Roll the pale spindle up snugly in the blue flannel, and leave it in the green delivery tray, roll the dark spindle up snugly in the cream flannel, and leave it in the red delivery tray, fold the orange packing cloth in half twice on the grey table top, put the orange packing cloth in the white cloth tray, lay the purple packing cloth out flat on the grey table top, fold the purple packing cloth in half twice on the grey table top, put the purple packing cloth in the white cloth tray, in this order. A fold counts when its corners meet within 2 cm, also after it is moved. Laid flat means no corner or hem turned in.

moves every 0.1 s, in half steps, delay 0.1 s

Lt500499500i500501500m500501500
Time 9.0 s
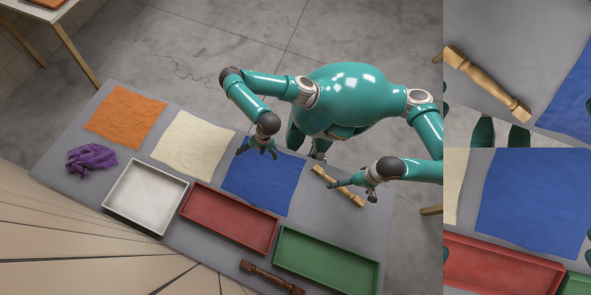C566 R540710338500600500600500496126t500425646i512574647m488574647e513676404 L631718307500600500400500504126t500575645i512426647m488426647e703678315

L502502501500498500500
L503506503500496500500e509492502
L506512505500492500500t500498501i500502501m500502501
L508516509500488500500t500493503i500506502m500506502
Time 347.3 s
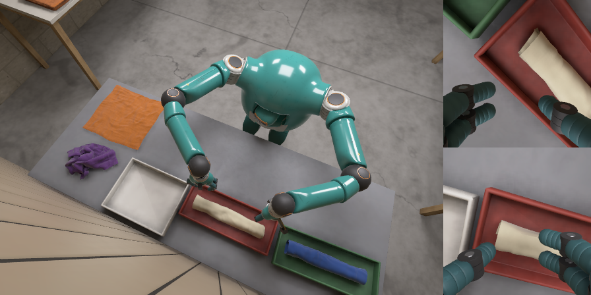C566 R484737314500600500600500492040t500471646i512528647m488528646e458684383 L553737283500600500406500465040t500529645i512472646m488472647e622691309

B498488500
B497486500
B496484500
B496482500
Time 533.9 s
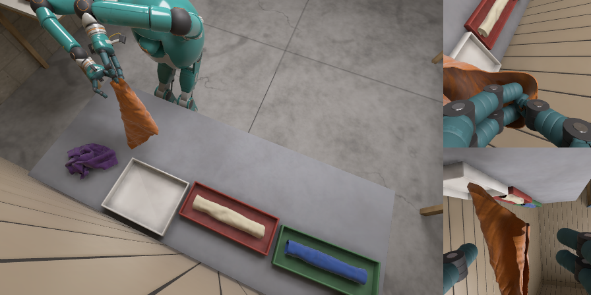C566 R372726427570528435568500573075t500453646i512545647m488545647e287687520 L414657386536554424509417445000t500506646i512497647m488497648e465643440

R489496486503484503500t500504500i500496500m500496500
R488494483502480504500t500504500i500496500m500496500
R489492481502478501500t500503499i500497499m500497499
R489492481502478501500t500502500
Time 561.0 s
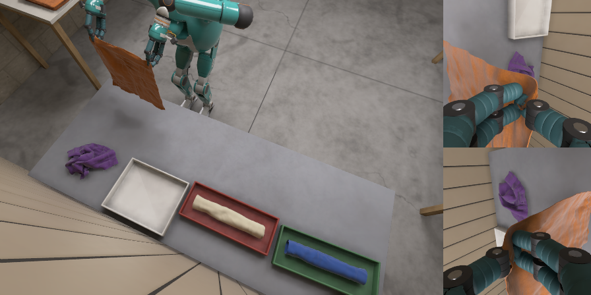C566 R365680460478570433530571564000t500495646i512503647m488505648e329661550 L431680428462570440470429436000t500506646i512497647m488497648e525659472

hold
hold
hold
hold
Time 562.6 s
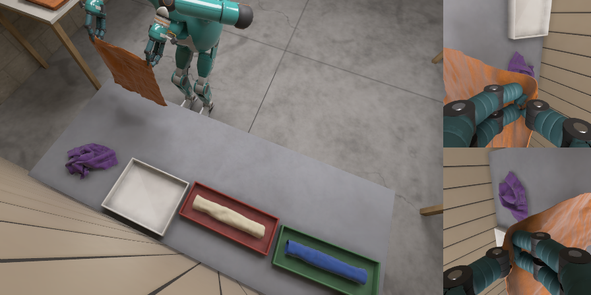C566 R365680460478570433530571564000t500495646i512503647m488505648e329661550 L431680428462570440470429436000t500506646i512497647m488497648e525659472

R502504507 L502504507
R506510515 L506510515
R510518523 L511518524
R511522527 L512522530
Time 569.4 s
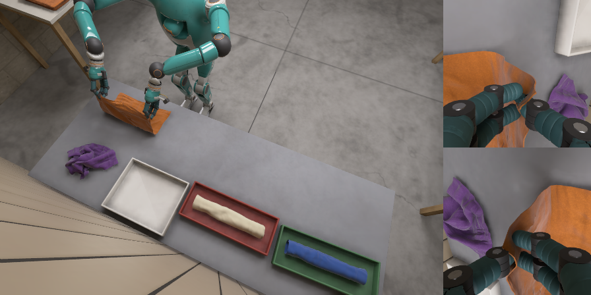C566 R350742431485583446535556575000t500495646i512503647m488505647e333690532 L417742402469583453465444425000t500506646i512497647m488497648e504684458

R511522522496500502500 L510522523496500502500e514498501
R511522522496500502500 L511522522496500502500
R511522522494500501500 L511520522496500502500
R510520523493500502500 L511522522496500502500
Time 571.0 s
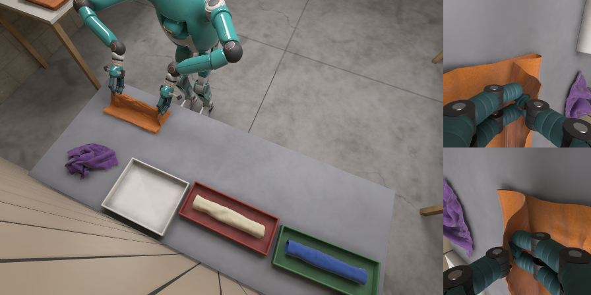C566 R358760449478570432530571564000t500495646i512503647m488505647e324701543 L426760420463570439470429436000t500506646i512497647m488497648e517694459

R506516512496500502500 L506514512
R504514511 L506514512497500500500
R503506505 L503506505
L500502503499502502500
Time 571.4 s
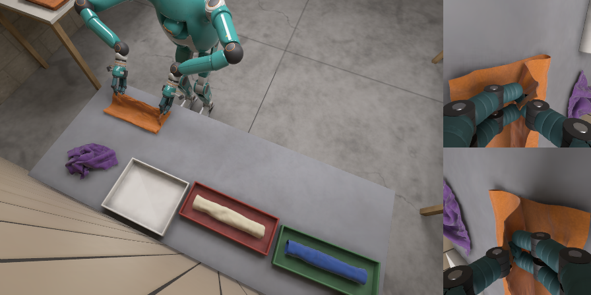C566 R360764452477567429528574561000t500495646i512503647m488505647e323704544 L427764423462567437471426439000t500505646i512497647m488497648e518696459

hold
L500500500500500500500
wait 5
R500502503499500502500 L502502501
R500506503 L500506503
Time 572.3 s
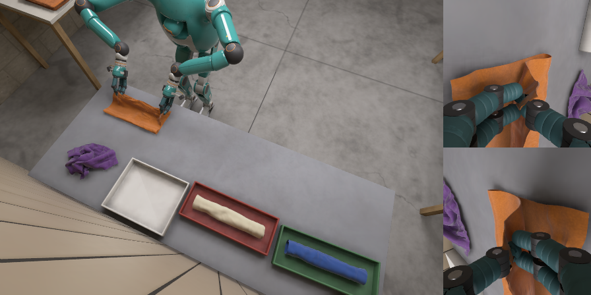C566 R360764452477567430528574561000t500495646i512503647m488505647e323704544 L427764423461567437471426439000t500505646i512497647m488497648e519696459

R501508506 L501508506
R502508507497502500500 L502508507499500502500
R501510508 L502508507
R502510507 L502508507497500500500
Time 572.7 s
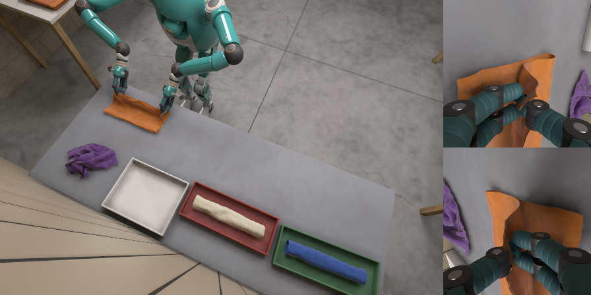C566 R360765453476566429528575560000t500495646i512503647m488505648e323705544 L427765424461567437472426439000t500505646i512497647m488497648e519698459

R501510508499500502500 L499508507
R502510507 L501510508
R501508506 L502508507499500502500
R502508507 L502508507
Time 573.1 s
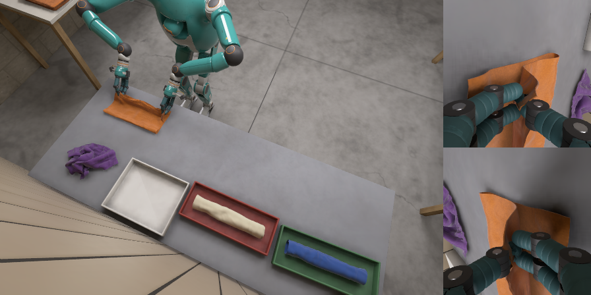C566 R360768455476565428528576559000t500495646i512503647m488505648e323707545 L428767425461566436472425440000t500505646i512497647m488497648e519699459

R501510508497500500500e499502502 L502508507
R501510508 L501508506
R502508507499500502500 L501508506497500500500
R501508506499500502500 L502508507
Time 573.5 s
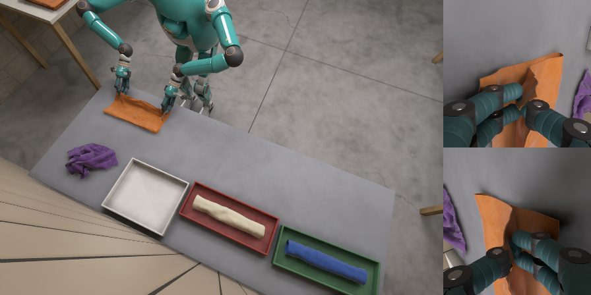C566 R361769456476564427528576558000t500495646i512503647m488505648e322708545 L428769427460565435472424441000t500505646i512497647m488497648e519701459

R501508506 L502508507
R500506503 L500504503
hold
R500500500
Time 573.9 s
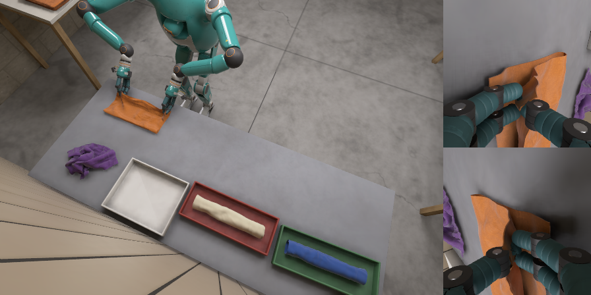C566 R361771457475564427527577558000t500495646i512503647m488505648e322709546 L428770428460564434473424442000t500505646i512497647m488497648e519703459

hold
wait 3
R498498499 L500498500
Rt500510495i500492496m500492496 L498496499t500490495i500508496m500508496
R498496496t500503498i500498498m500497498 L498496496t500496498i500502498m500502498
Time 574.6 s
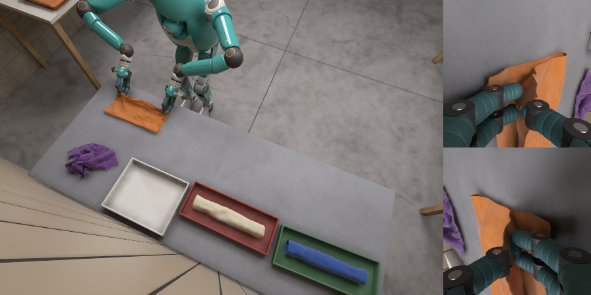C566 R361771457475564427527577558000t500495646i512503648m488505648e322709546 L428770428460564435473424442000t500505646i512497647m488497648e519703459

R498494496t500491499i500509499m500507499 L498496496t500508499i500491499m500491499
R498494496t500497499i500503499m500501499 L498494496t500502499i500497499m500497499
R498496496t500488500i500511499m500509499 L498494496t500511500i500489499m500489499
R500496497t500495500i500505500m500504500 L498496496t500505500i500495500m500495500
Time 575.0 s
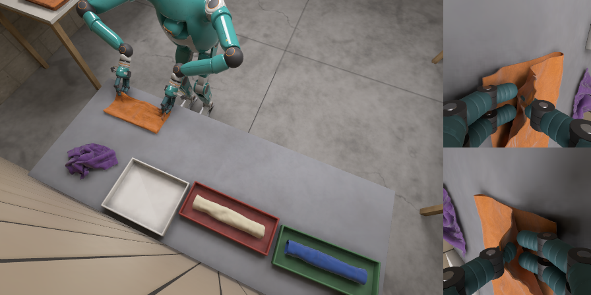C566 R360770456475564427527577558000t500491645i512508646m488508647e322709546 L428769427460564435473424442000t500509645i512492646m488492647e519702459

R500496497t500493500i500507500m500507500 Lt500507500i500493500m500493500
Rt500497500 L498498499
hold
hold
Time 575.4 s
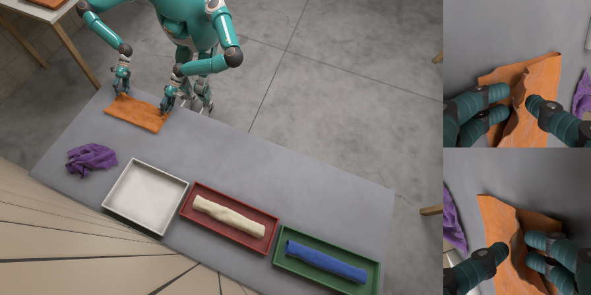C566 R360769456475564427527577558014t500484645i512515646m488515646e322708546 L427769427460564434473424442014t500516645i512485646m488485646e519702459

hold
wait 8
R502500501504500498500 L502500501504500498500
R500500503508500496500 L502500501508500496500e496482499
R500500503512500494500 L502500501512498494500
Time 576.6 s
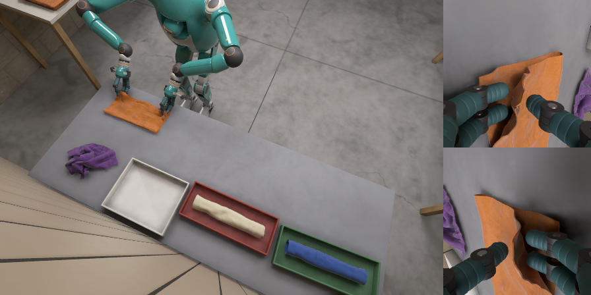C566 R360769456476565428528576559016t500483645i512516646m488516646e322708545 L427769427461565435472424441016t500517645i512484646m488484647e519701459

R502500504515500494500 L503500503516498493500
R502500504519500492500 L503502505518500491500
R502500504522500492500 L503500503519500489500
R502502504522500492500 L503502503519500489500
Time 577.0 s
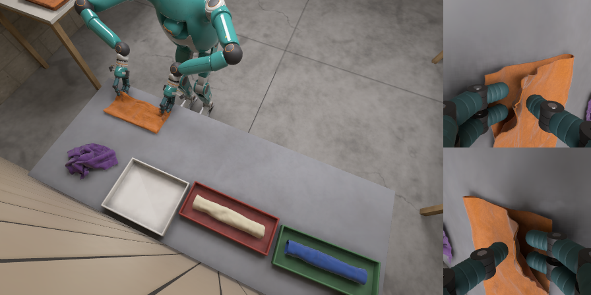C566 R361770457480575437532566568016t500483645i512516646m488516646e323705545 L428769428465575444468434432016t500517645i512484646m488484647e517697459

R502502504520500491500 L502502504520500491500
R501502506520500491500 L503502503520498491500
R499500504519500492500e507480488 L503500503519498489500
R499502504521500494500 L503502503519500489500
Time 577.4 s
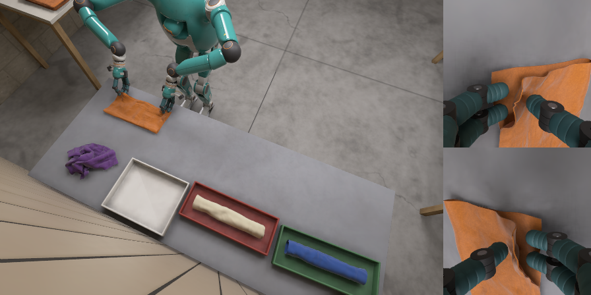C566 R361770459485585449536553577016t500483645i512516646m488516646e323701543 L429770429471585456465447423016t500517645i512484646m488484647e515693458

R502502504522500492500 L503502503519500489500
R499502504522502492500 L503500503519500489500e478488498
R499502504521502494500 L502502504520500488500
R499504504521500494500 L503502503518498487500
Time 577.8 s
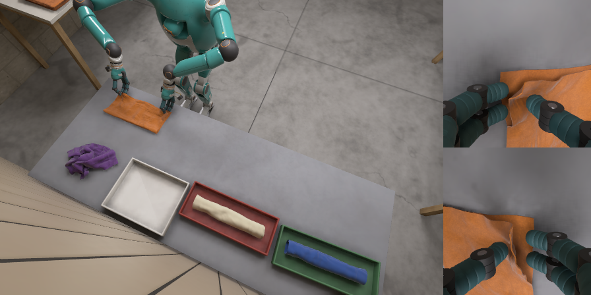C566 R361771460490592463539538584016t500483645i512516646m488516646e325698540 L430770430478592468461462416016t500517645i512484646m488484647e512691458

R499506504521500494500 L505504504517498488500
R497502503521502494500 L504500501519500489500
R499500504521502494500 L504500501519500489500
R499502504521500494500 L503502503517500488500
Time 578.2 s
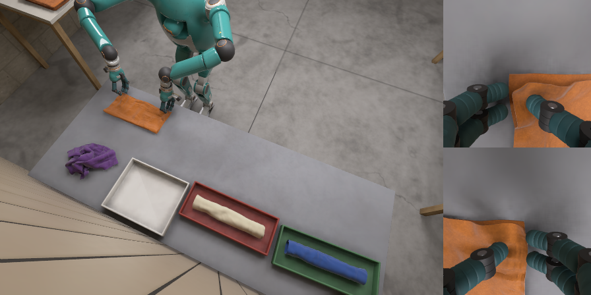C566 R361772461494597478541522588016t500483645i512516646m488516646e328698537 L431771431487597482459478411016t500517645i512484646m488484647e508691457

R498502506522500495500 L504502501518500487500
R496502505522500495500 L504502501518500487500
R496502505519500495500 L504502501517500488500
R496504505518500494500 L504502501516498490500
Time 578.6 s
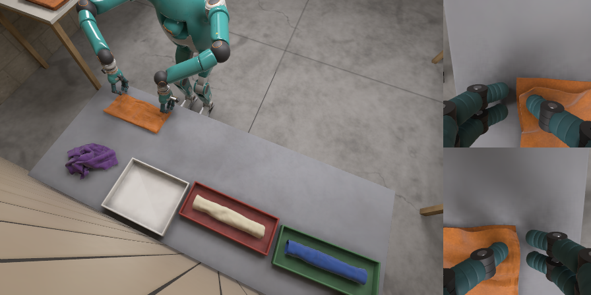C566 R361772463499600494542506591016t500483645i512516646m488516646e331699533 L432771432496600496458494410016t500517645i512484646m488484647e503692457

R497502503514500496500 L504500501512498492500
R500502503510500498500 L502502501508500493500
R499500502507500498500 L502500501505500497500
hold
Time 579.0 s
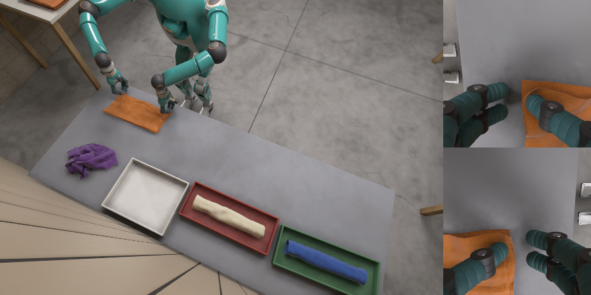C566 R360772464502600504542496591016t500483645i512516646m488516646e334700530 L433772432501600504458504409016t500517645i512484646m488484647e499693457

L500500500
R502500501
hold
L500502500501500498500
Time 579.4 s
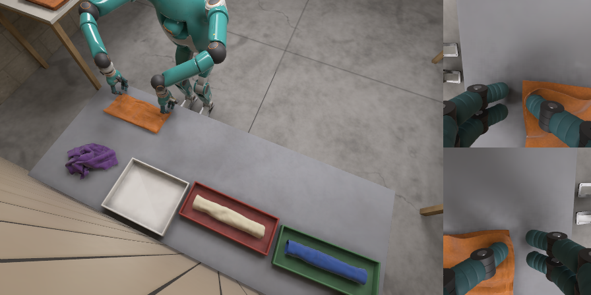C566 R360772464503600505542495591016t500483645i512516646m488516646e334700530 L433771432501600505458505409016t500517645i512484646m488484647e499693457

R497502500503500500500 L503502500
L503502500503500497500
R499502502503500500500 L503502500504500498500
R499502502503500500500 L503502500504502498500
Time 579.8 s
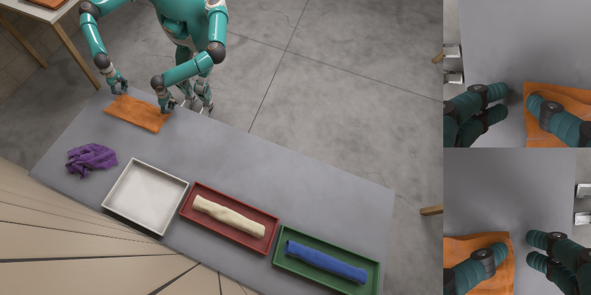C566 R360773464503600506542494590016t500483645i512516646m488516646e334700529 L433772432503600506458507409016t500517645i512484646m488484647e498694457

R499502502504500498500 L503502500
R500502500504500498500 L503502500503500497500
R498502499503500500500 L504504501
R497502500503500500500 L503504500504500498500
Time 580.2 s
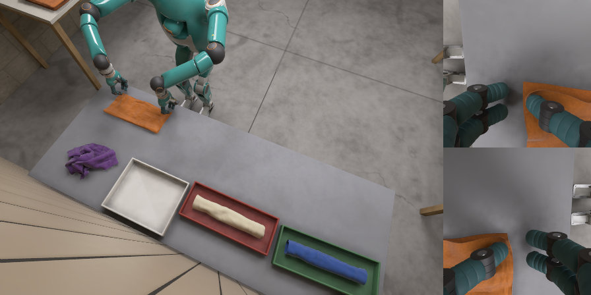C566 R360773464504600508542491590016t500483645i512516646m488516646e335701529 L434772432504600508458509410016t500517645i512484646m488484647e497694457

Lt500500501
R501500498499500502500 L499500502499500502500
L499500502497500500500
L500502500
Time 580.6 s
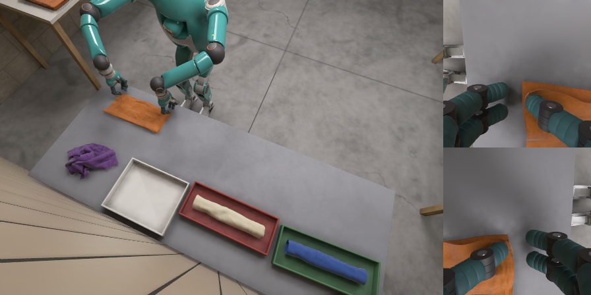C566 R360773464503600509542491590016t500483645i512516646m488516646e335701528 L434772432504600508458509410015t500517646i512484646m488484647e497694457

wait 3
Lt500501500
R500502500 Lt500502500
hold
R500504500
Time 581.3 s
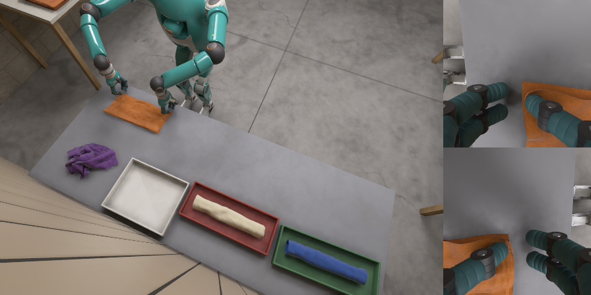C566 R360773464503600509542491590016t500483645i512516646m488516646e335701528 L434772432504600508458509410015t500516645i512484646m488484647e497694457

R500504500 L500502500
R500504500
R500504500
R502504501 Lt500502501
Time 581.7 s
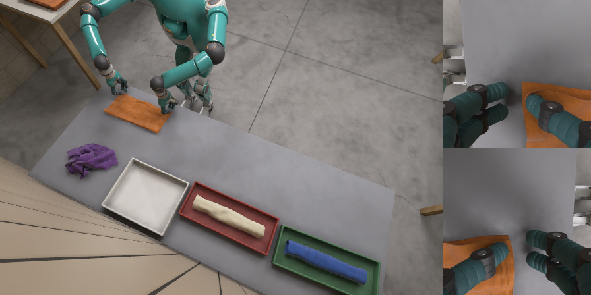C566 R360774464503600509542491590016t500483645i512516646m488516646e336701528 L434772432504600508458509410016t500517645i512484646m488484647e497694457

hold
R500504500
L500504500
hold
Rt500499501
L500502500
hold
L503502500
L504502498
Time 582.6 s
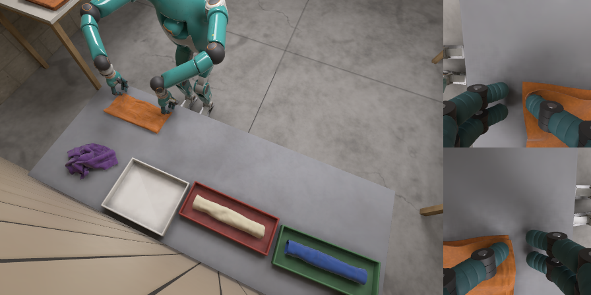C566 R360774464503600508542491590015t500484645i512516646m488516646e335701528 L434772432504600508458509410016t500517645i512484646m488484647e497694457

R499502502 L505502497t500502501
L507502498
L508502499
L510502498
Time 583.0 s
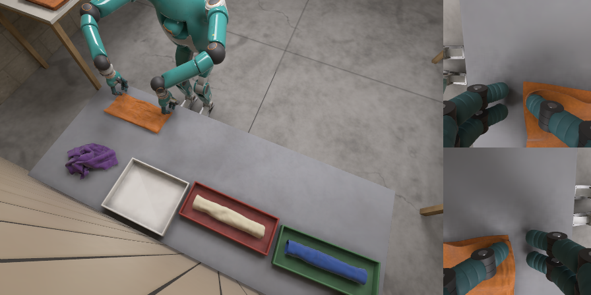C566 R360774464503600508542491590016t500483645i512516646m488516646e335701528 L434772432504600508458509410016t500517646i512484646m488484647e498694457

hold
Rt500498501 L507504498
L507502498
R499504502
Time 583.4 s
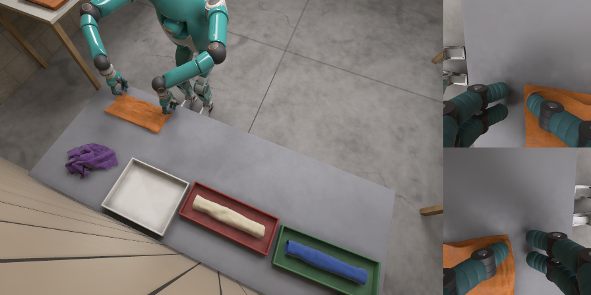C566 R360774464503600508542491590016t500483646i512516646m488516646e335701528 L436772432504600508458509410017t500518646i512484646m488484647e499694457

Lt500500501
Lt500499500
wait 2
R497502500 L501500498t500500499
R498498499 L500496497
R498494499 L500490497
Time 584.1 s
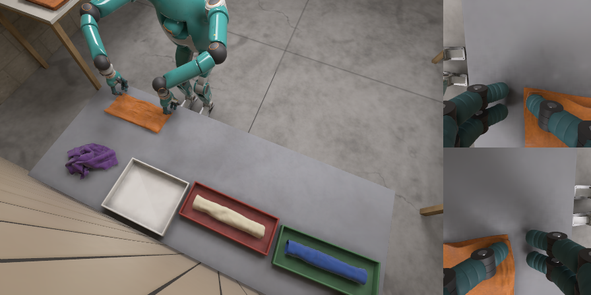C566 R360774464503600508542491590016t500483646i512516646m488516646e335701529 L436772432504600508458509410016t500517646i512484646m488484647e499694457

R498488499t500499500 L497486497
R497484497t500500499 L498484499
R498482496t500501499 L497484497
R498484496 L498484496
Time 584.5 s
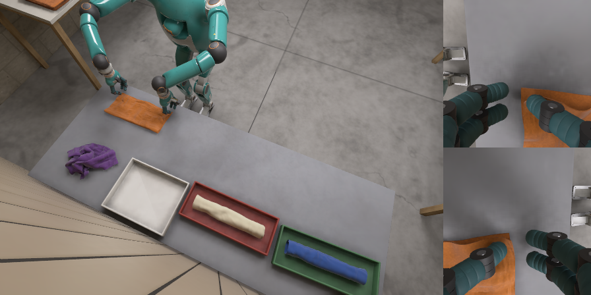C566 R359772464503600509542491590017t500482646i512516646m488516646e335700528 L436769431504600508458510410016t500518645i512484646m488484647e499693457

R500486497 L498486496
R500490497 L500488497
R498492499 L498492499
hold
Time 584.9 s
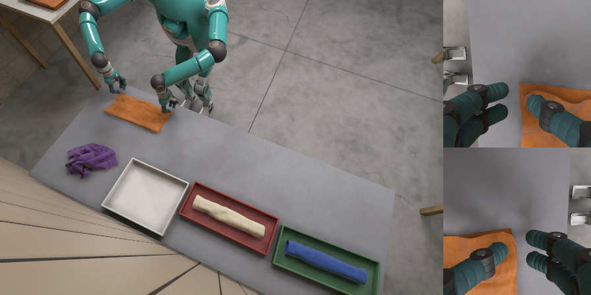C566 R359769463503600509542491590016t500482645i512516646m488516646e336699528 L436766430504600508458510410016t500518645i512484646m488484647e499692457

L500500500
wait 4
R500502500
hold
hold
hold
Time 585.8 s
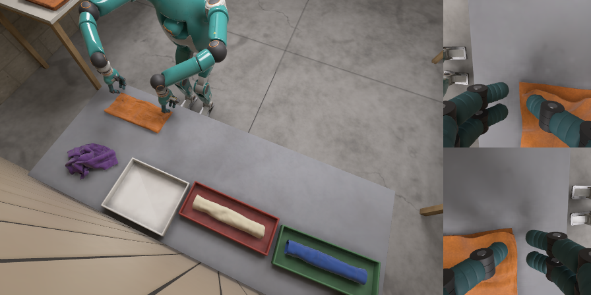C566 R359768463503600509542491590016t500482645i512516646m488516646e336699528 L436766430504600508458509410016t500518645i512484646m488484647e499692457

R501500496498500499500 L494500498497500503500
R502500491496500499500 L488500496493500505500
R501500486493500499500t500504499i500498499m500497499 L481500495489500507500t500496499i500502499m500503499
R501498480492500501500t500502500i500498500m500498500 L475500493487500510500t500498500i500502500m500502500
R502498476489500501500t500503499i500498499m500497499 L468500489484500510500t500497499m500503499
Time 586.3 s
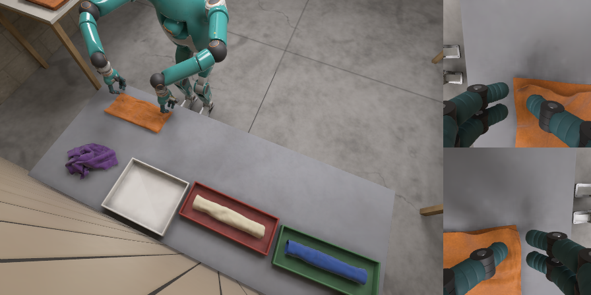C566 R359768461504600506542493590015t500483645i512516646m488516646e336699528 L433766429501600504458504409015t500517645i512484646m488484646e499691457

R503498471487500500500t500501501i500498501m500499501 L463500488482500513500t500499501m500501501
R503498471487500500500t500503500i500499500m500498500 L462500490482500513500t500497500i500501500m500502500
R501498473487500500500t500501501i500499501m500499501 L463500488482498513500t500499501i500502501m500501501
R501498470487500500500t500503499i500498499m500497499 L463500488479500514500t500497499i500503499m500502499
